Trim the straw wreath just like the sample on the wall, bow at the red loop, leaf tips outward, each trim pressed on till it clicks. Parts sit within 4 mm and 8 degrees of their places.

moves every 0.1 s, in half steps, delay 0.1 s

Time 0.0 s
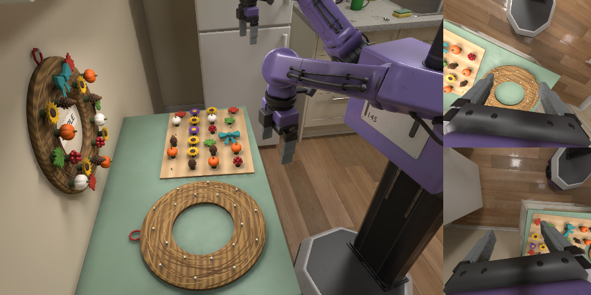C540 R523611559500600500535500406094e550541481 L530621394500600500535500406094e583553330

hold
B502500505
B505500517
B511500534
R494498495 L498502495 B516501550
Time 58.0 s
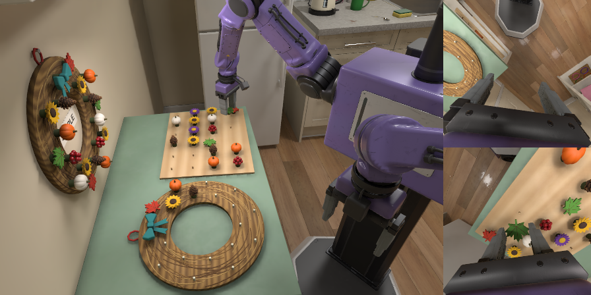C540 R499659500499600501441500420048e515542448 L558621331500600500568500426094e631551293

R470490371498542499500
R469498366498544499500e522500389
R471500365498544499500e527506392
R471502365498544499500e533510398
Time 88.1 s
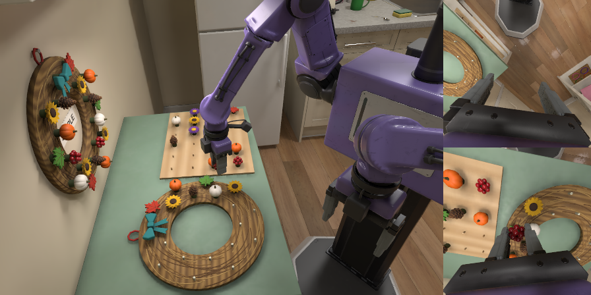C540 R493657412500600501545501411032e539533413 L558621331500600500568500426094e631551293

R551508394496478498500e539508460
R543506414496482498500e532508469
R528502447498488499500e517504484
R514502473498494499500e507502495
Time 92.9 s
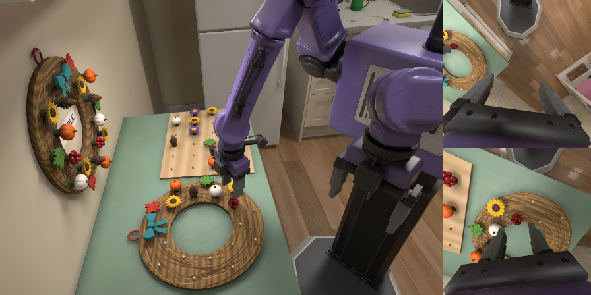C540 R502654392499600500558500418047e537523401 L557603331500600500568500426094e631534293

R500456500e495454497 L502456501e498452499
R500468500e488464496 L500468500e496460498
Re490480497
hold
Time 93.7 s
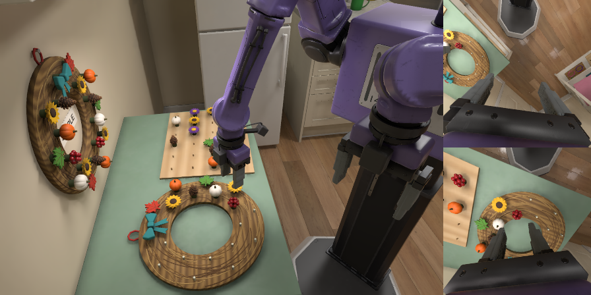C540 R501646392499600500558500418047e535514400 L557594331500600500568500426094e631524293

R471516586500512500500
R465528619501518498500
R467536627500520500500
R480540629500520500500
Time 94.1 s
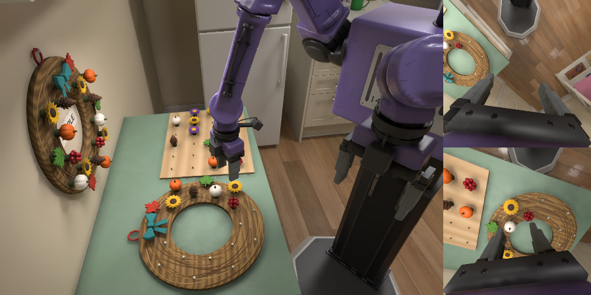C540 R498648404500600500553500415052e527515407 L558594331500600500568500426094e631524293

R491542629500520500500
R507542628502518501500
R518540629502520501500
R529536630502520501500
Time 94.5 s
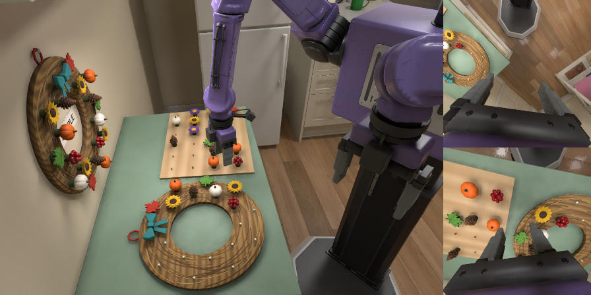C540 R496656427500600499542499409052e513519426 L558594331500600500568500426094e631524293

R538532626502520501500
R543524615502518501500
R544516597502514501500
R531508561
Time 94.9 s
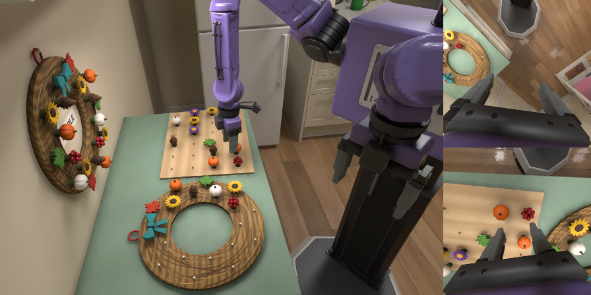C540 R502662450500600500531500405052e508523450 L557594331500600500568500426094e631524293

R517502527501504498500
R503500506
hold
R500500500
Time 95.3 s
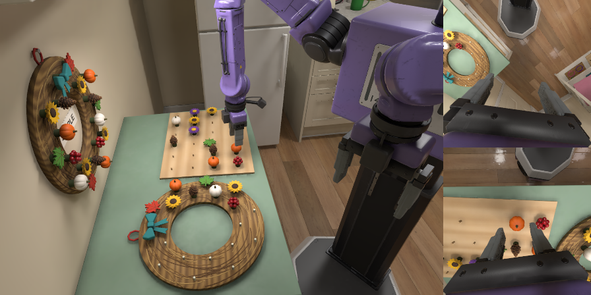C540 R506663458500600500527500404052e509524458 L558594331500600500568500426094e631524293

hold
hold
hold
R500518500
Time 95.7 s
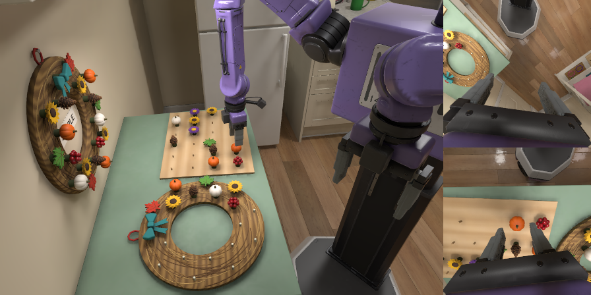C540 R506663458500600500527500404052e509524458 L558594331500600500568500426094e631524293

R502538501
R504554502
R501552503
R501538503
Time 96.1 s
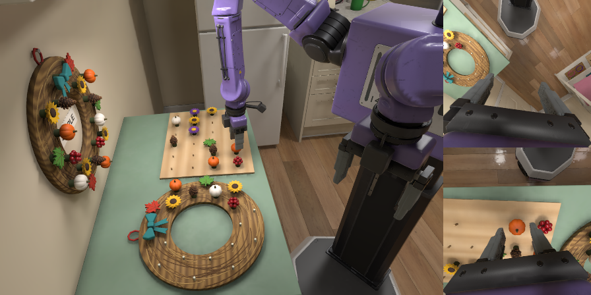C540 R507669458500600500527500404052e506530460 L558594331500600500568500426094e631524293

R500522500
R501510498
hold
hold
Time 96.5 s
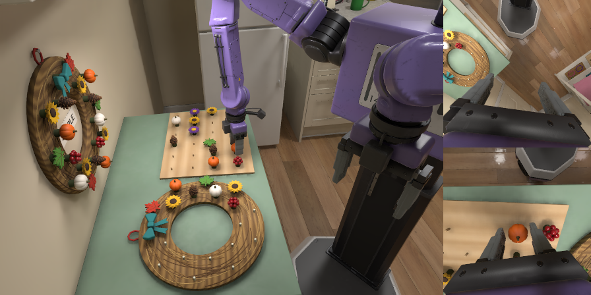C540 R507674458501600500527500404052e504535462 L557594331500600500568500426094e631524293

hold
R500498500500500500460
R500498500500500500460
R500498500502500501461
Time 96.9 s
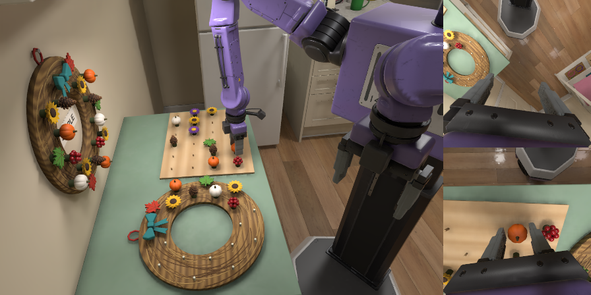C540 R507674458500600500527500404038e504535462 L557594331500600500568500426094e631524293

R500498500
hold
hold
hold
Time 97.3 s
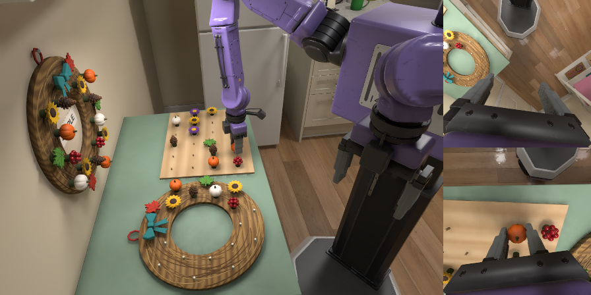C540 R506674458500600501527501404037e504535462 L558594331500600500568500426094e631524293

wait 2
R500462500
R498426495
R490400472
R482404443500502500500
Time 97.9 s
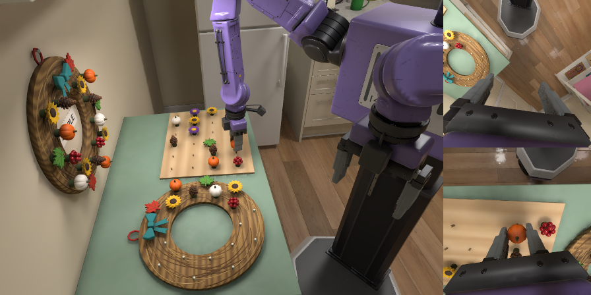C540 R506668458500600501527501404037e506529460 L557594331500600500568500426094e631524293

R472432411
R469466387
R473490371
R484500363
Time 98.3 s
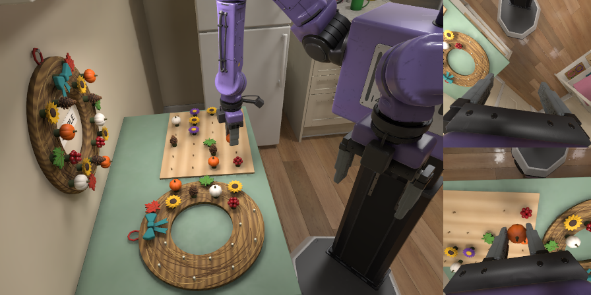C540 R502655444499600501526501403037e513517441 L558594331500600500568500426094e631524293

R502500363
R518500363e536506388
R532502366e547506394
R545506368e556508398
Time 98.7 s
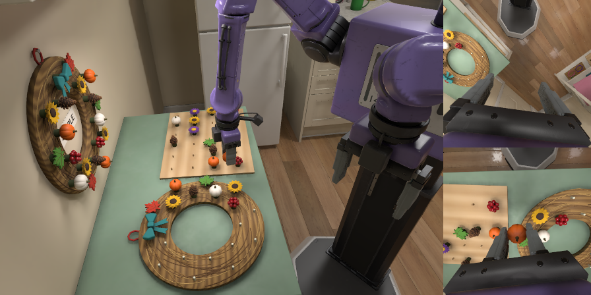C540 R500655420500600501526501403037e517517418 L557594331500600500568500426094e631524293

R559508375e562510408
R568510384e569510416
R568508405e564510434
R559506427e555508452
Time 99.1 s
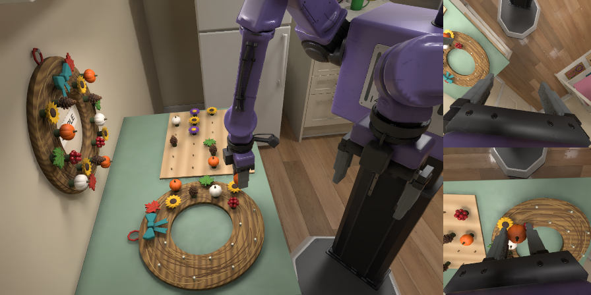C540 R509656397499600501526502403037e528519399 L557594331500600500568500426094e631524293

R539502455e532504474
Re515502490
hold
R498502499
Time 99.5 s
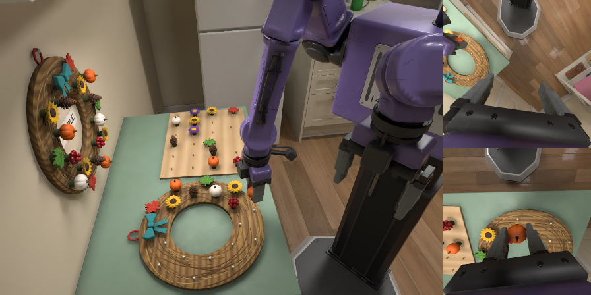C540 R517657387500600501526501403037e536520393 L558594331500600500568500426094e631524293

hold
hold
hold
hold
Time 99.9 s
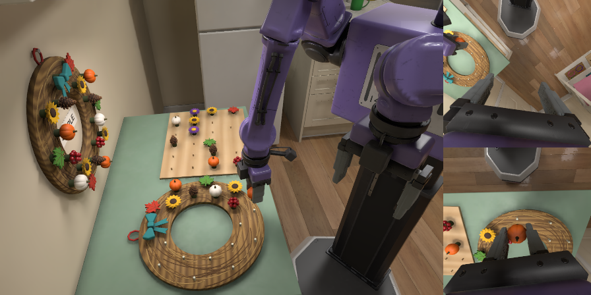C540 R517657387500600501526501403037e536520393 L557594331500600500568500426094e631524293

hold
R502534501
R504564502501498498500
R504574502
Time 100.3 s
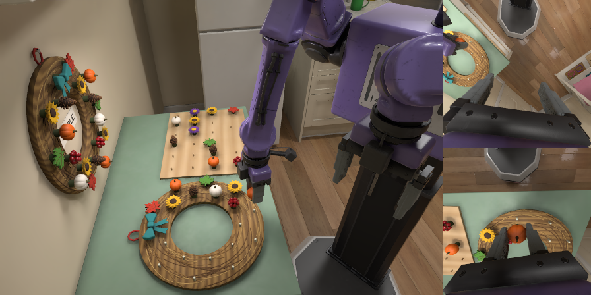C540 R517658387500600501526501403037e534521392 L558594331500600500568500426094e631524293

R500558500
R500540500
R502530501
R502522501
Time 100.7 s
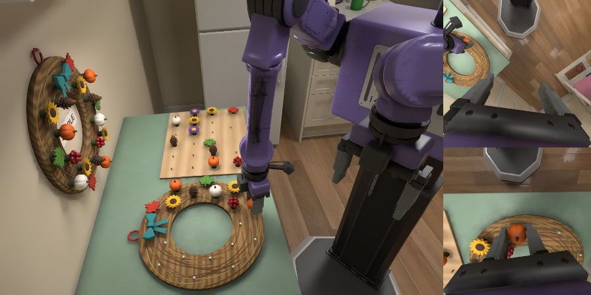C540 R517670387501600501527501404038e524531391 L557594331500600500568500426094e631524293

R500510500
hold
R500510500
hold
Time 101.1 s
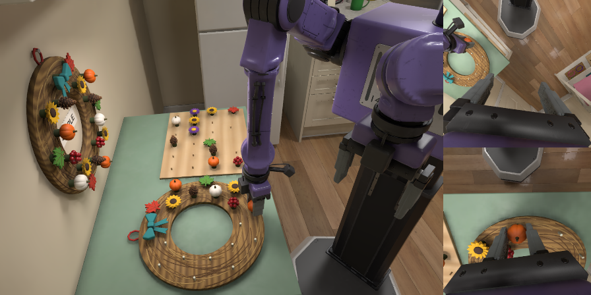C540 R517671387500600501527501404037e523533392 L558594331500600500568500426094e631524293

hold
R500502500
R500496500
R500494500
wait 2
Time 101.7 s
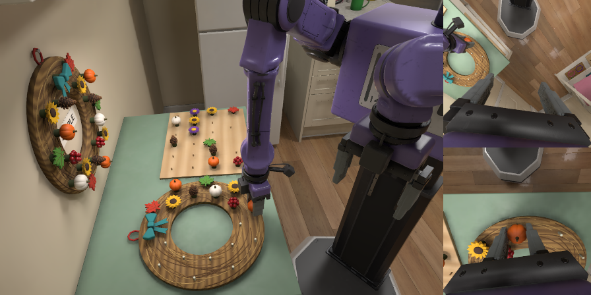C540 R517671387500600501527501404037e523533391 L557594331500600500568500426094e631524293

hold
hold
hold
R500500500
R500504500500500500514
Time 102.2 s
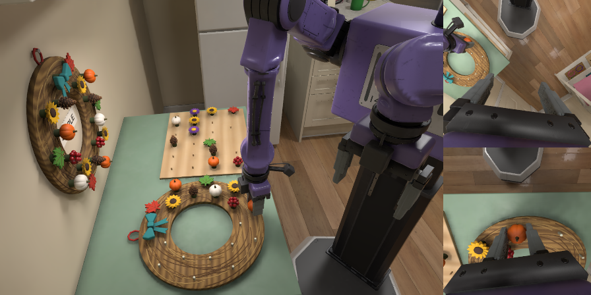C540 R517671387500600501527501404037e523532391 L557594331500600500568500426094e631524293

hold
hold
hold
hold
hold
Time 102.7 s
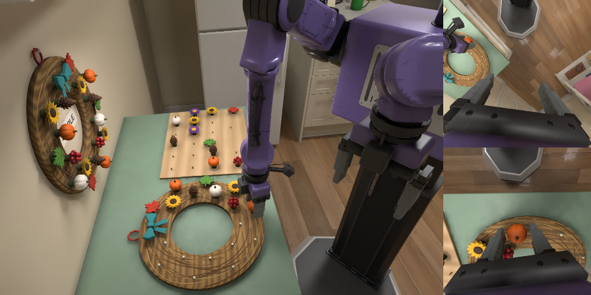C540 R517671387500600501527501404051e523533391 L558594331500600500568500426094e631524293

R495464504
R487432511500502500494
R458422532500514500500
R432440557500526500500e509454534
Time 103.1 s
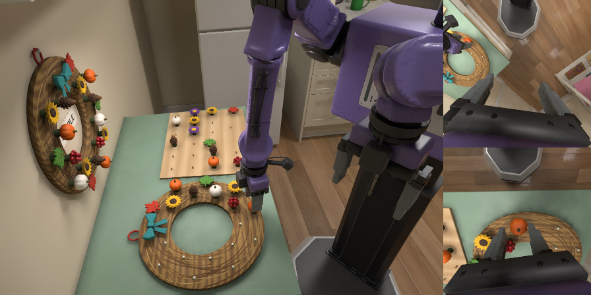C540 R516664388500600501526501403045e526528392 L557594331500600500568500426094e631524293

R412466578500536500500
R404486592500540500500
R410500602500542500500
R419502611500544500500
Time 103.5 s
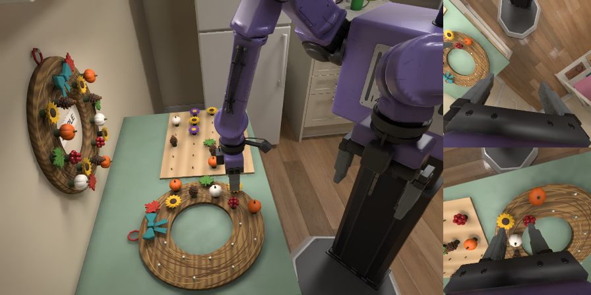C540 R500658403501600500504500400045e524522400 L558594331500600500568500426094e631524293

R433500619502544501500
R444500624502544501500
R458506627502542501500
R466514629501542503500e454516584
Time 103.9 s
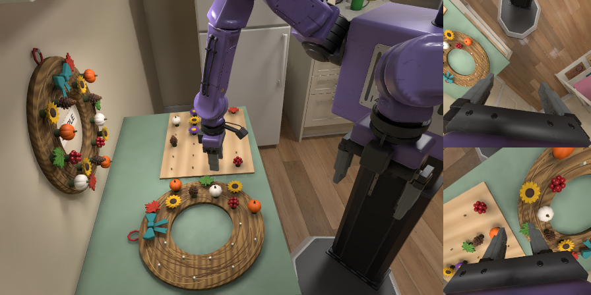C540 R489658424501600500477500403045e514523413 L558594331500600500568500426094e631524293

R479522631501542503500
R490526630502542501500
R500520613500536500500
R504514588500528500500
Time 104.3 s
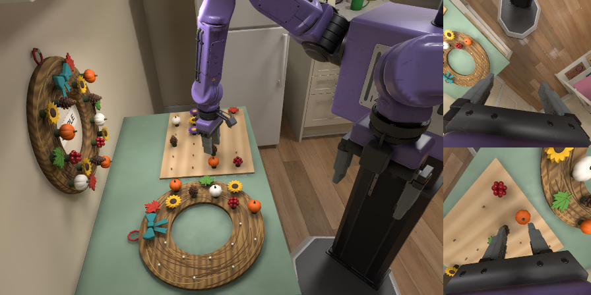C540 R485662448500600500452500412045e506526430 L557594331500600500568500426094e631524293

R503506551502518501500
R501502523502508501500
hold
R500498500
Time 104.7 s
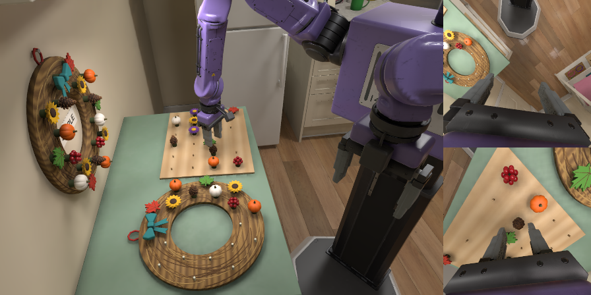C540 R486663457500600500443500418045e504528439 L558594331500600500568500426094e631524293

hold
hold
hold
hold
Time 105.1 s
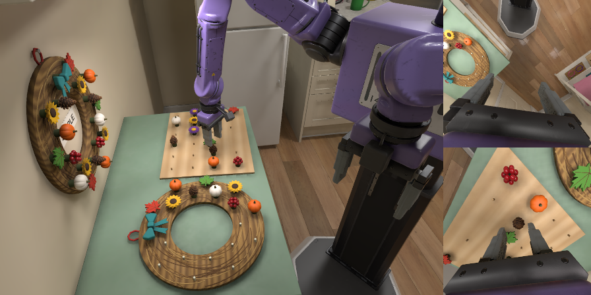C540 R486663457500600500443500418045e504528439 L558594331500600500568500426094e631524293

hold
R496526498
R495550497
R496562498
R496554500
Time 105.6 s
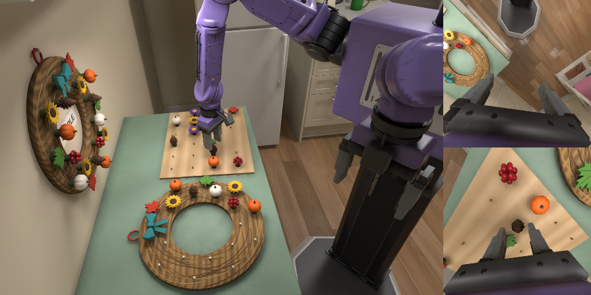C540 R485669457500600500443500418045e502531441 L558594331500600500568500426094e631524293

R498538499
R500524500
R503510499
hold
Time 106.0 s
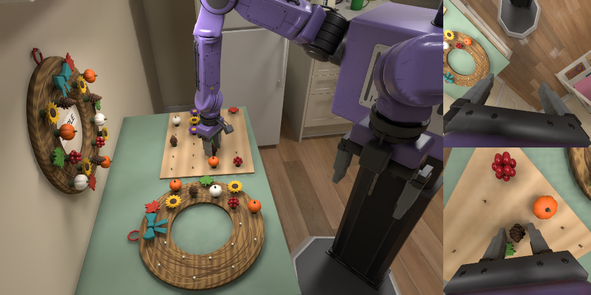C540 R485676457500600500443500418045e498538445 L557594331500600500568500426094e631524293

hold
hold
R500498500500500500460
R500498500500500500460
R500498500500500500469
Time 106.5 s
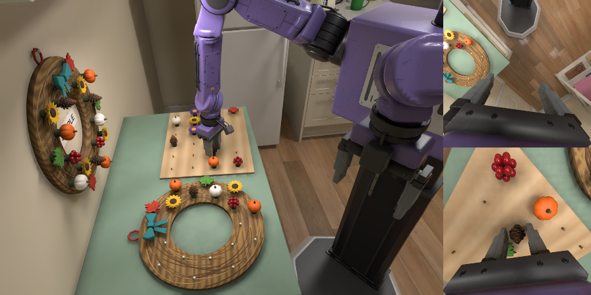C540 R485676457500600500443500418031e498538445 L557594331500600500568500426094e631524293

hold
hold
R500470500
R502438496
R502406479
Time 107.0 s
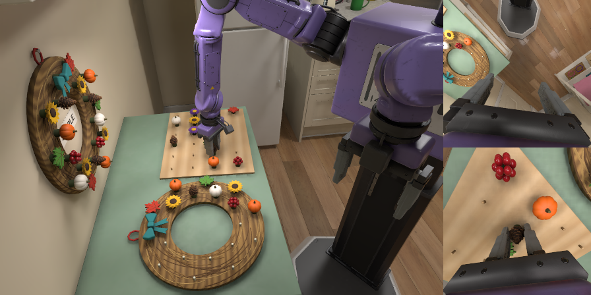C540 R485674457500600500443500418031e499537445 L557594331500600500568500426094e631524293

R505400453
R507422418500498500500e552442392
R509456387500496500500e547468389
R513486371e541490393
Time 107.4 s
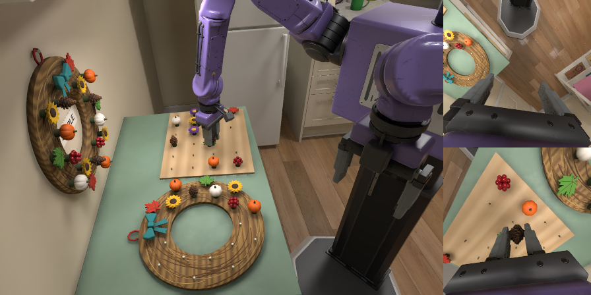C540 R485658449499600500444500417031e507524431 L558594331500600500568500426094e631524293

R516498366501496498500e540498401
R522500367500496500500e545502406
R529500368498496499500e552504410
R535500369498496499500
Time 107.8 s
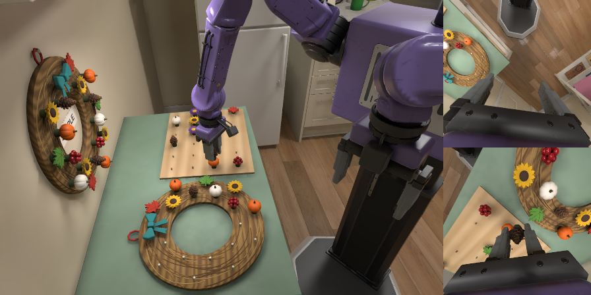C540 R488656426500600501446501416031e515523411 L557594331500600500568500426094e631524293

R539500369498496499500
R545502372498496499500
R550506375498496499500
R557510379498496499500e560510450
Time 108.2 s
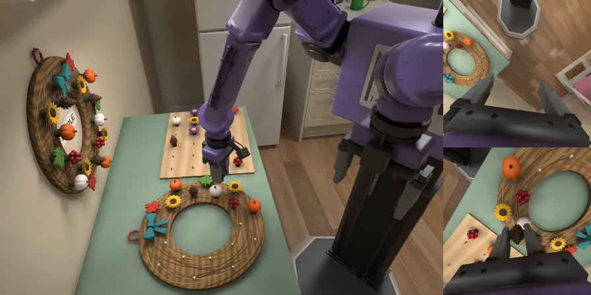C540 R494656402500600501448501415031e527524395 L558594331500600500568500426094e631524293

R557510383499496502500e549508462
R549506402499496502500e537504477
R537502425e527504483
R523502456498498499500e512502495
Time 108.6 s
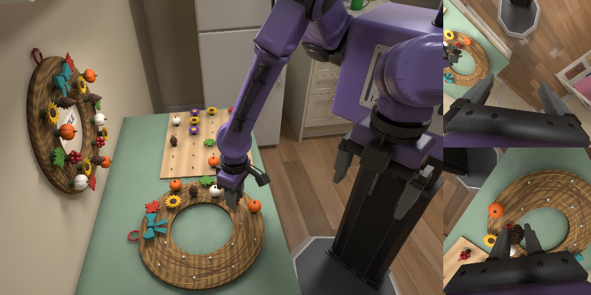C540 R504658381499600501450500413031e537526387 L558594331500600500568500426094e631524293

R510500481e499498502
Re490498506
hold
hold
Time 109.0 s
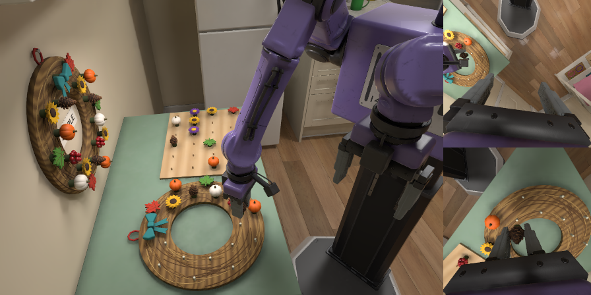C540 R507658375500600500451500413031e538526386 L558594331500600500568500426094e631524293

Re492498507
hold
hold
hold
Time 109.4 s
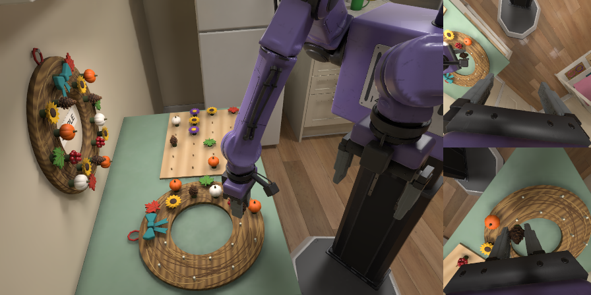C540 R507658375500600500451500413031e537526387 L558594331500600500568500426094e631524293

R500500500
hold
R500506500
R499534502501500498500
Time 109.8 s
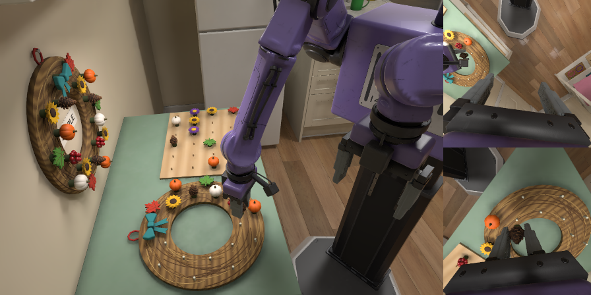C540 R507658375500600500451500413031e537526387 L558594331500600500568500426094e631524293

R499564502
R499570502
R499558502
R500540500
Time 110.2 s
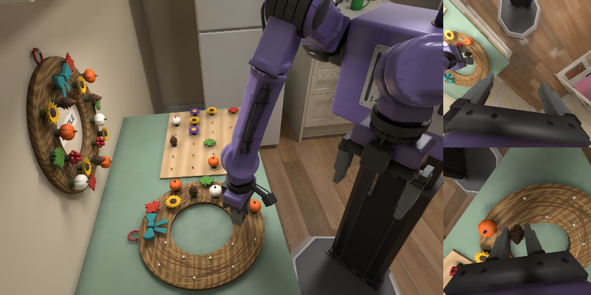C540 R506668375501600501451501413031e532533385 L557594331500600500568500426094e631524293

R502530501
R500520500
hold
hold
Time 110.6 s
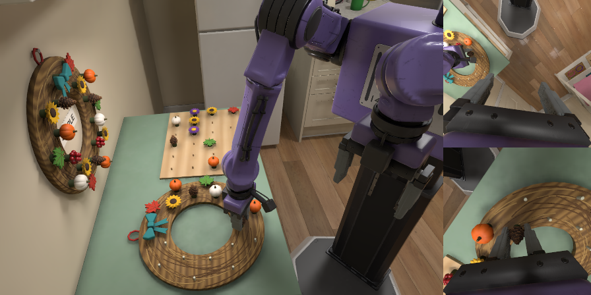C540 R507673375500600501451501413031e528537384 L558594331500600500568500426094e631524293

hold
hold
hold
R500502500
R500496500
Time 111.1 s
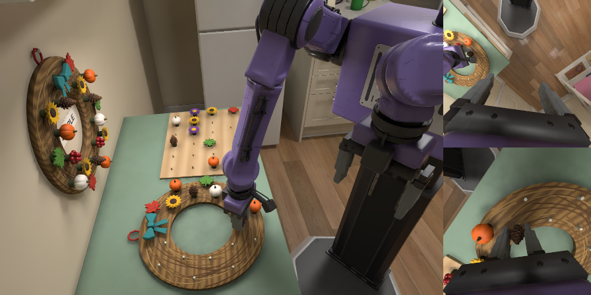C540 R507673375500600501451501413031e529537384 L558594331500600500568500426094e631524293

R500494500
hold
hold
hold
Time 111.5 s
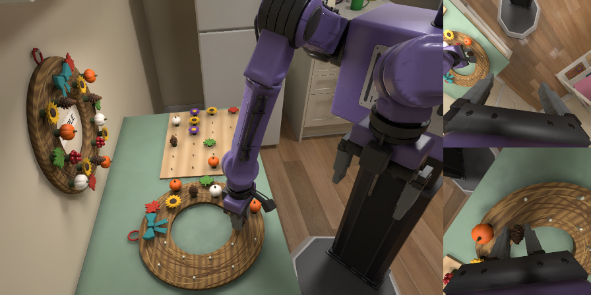C540 R506672375501600501451501413031e529537384 L557594331500600500568500426094e631524293

hold
hold
R500500500
R500502500500500500515
hold
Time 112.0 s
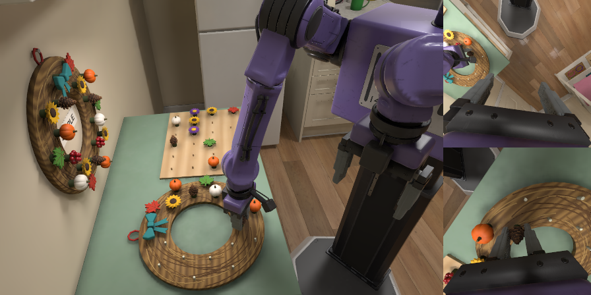C540 R507672375500600501451501413031e529537384 L557594331500600500568500426094e631524293

hold
hold
hold
hold
R498456508
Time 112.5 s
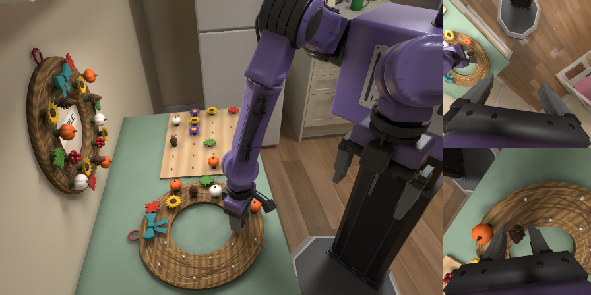C540 R506673375501600501451501413046e529537384 L558594331500600500568500426094e631524293

R492416519
R474410550500508500500
R458438584500516500515
R444472611500522500500
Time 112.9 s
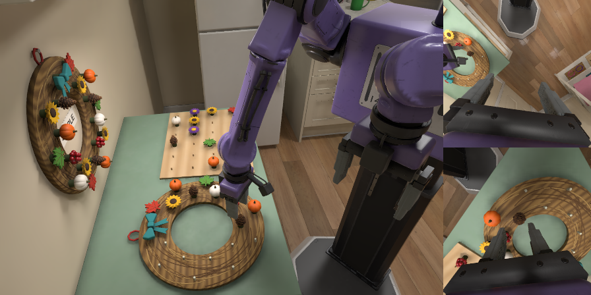C540 R504660381500600501449501414046e532528388 L558594331500600500568500426094e631524293

R439492621500524500500
R439500624501524498500
R446500625501524498500
R454498627500524500500
